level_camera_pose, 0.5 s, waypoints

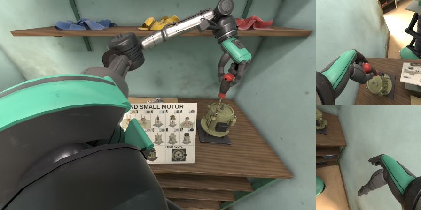R 419 99 -261, 0 100 0, 76 0 66, 96, tips 15 -12 123, 21 106 124, 4 106 125, -13 107 122, -28 104 102. L 253 198 381, 2 100 0, -56 1 83, 14, tips 13 -27 124, 15 -67 125, 7 -45 63, -10 -43 56, -22 -42 51. Base. Head 57 39. Camera 581, 0 63 77, 100 1 0
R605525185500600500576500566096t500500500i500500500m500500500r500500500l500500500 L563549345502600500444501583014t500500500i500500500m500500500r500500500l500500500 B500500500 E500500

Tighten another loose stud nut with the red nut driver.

L563550345501600500444500583000t501463484i507538481
